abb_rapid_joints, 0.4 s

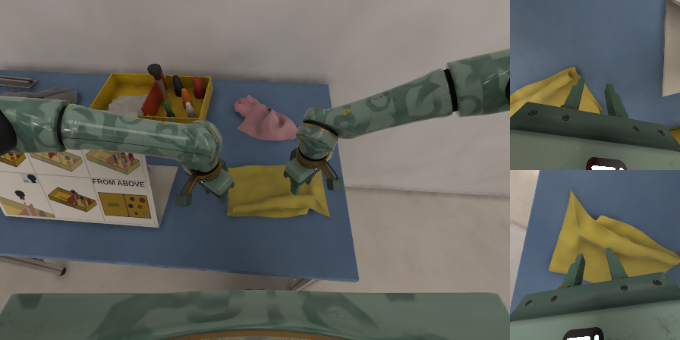R joints 94 23 -128 99 -112 62 -159, 412 -124 52, -2 1 -100, -64 77 2, 39. L joints 80 28 -110 106 93 -81 69, 383 104 54, 1 -1 -100, 61 80 0, 38. Torso joints 421. Base. Head 0 57. Camera 111 1 594, 54 0 -84, 0 -100 0
T_ROB_R: MoveAbsJ [94.3,23.0,-127.7,99.2,-111.7,61.9,-159.1], vmax, fine, tool0;
T_ROB_R: g_MoveTo 39.3;
T_ROB_L: MoveAbsJ [80.2,28.3,-109.5,105.6,92.9,-81.1,69.3], vmax, fine, tool0;
T_ROB_L: g_MoveTo 38.2;
Set_torso [420.7];
Set_base [0.0,0.0,0.0];
Set_head [-0.1,57.2];

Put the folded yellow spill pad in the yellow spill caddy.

T_ROB_R: MoveAbsJ [95.6,25.1,-125.7,97.5,-108.1,63.4,-158.5], vmax, fine, tool0;
T_ROB_L: MoveAbsJ [81.9,25.5,-110.2,112.2,92.1,-83.2,85.3], vmax, fine, tool0;
T_ROB_L: g_MoveTo 39.3;
Set_base [-0.1,-0.1,0.0];
